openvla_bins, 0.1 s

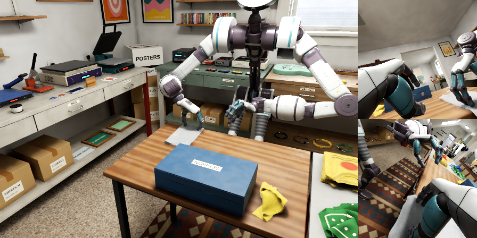R 78 35 1434, 2 91 42, 87 19 -45, 70, tips 21 13 153, 30 103 155, 5 104 155. L 281 -5 1342, -71 68 -19, 29 52 80, 46, tips 22 -25 153, 30 -91 155, 6 -91 155. Base. Camera 1456, -2 -91 -42

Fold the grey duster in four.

128 125 127 128 130 129 138 128 130 128 128 126 128 128 126 128 127 129 129 128 128 128 105 128 130 128 128 127 128 128 126 128 128 128 128
